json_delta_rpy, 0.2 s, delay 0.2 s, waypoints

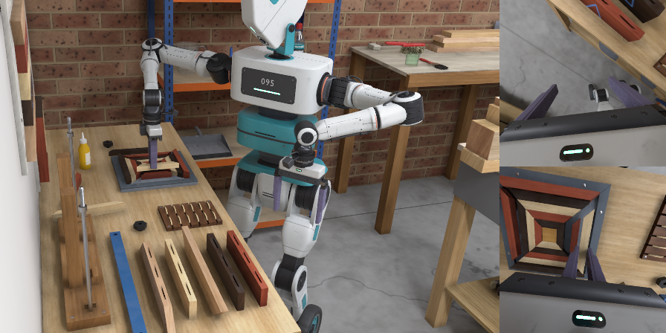R 274 -389 84, -1 -1 -100, 67 74 -1, 19. L 399 249 138, 0 0 -100, 0 -100 0, 128. Base. Camera 1782 768 957, -81 -41 -42, -47 88 6

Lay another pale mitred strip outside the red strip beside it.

{"right": {"position": {"x": -1.8, "y": -3.4, "z": -28.1}, "rotation": {"roll": -0.1, "pitch": 0.0, "yaw": -0.2}, "grip": 0.00}, "left": {"position": {"x": 0.5, "y": -0.6, "z": -0.1}}}
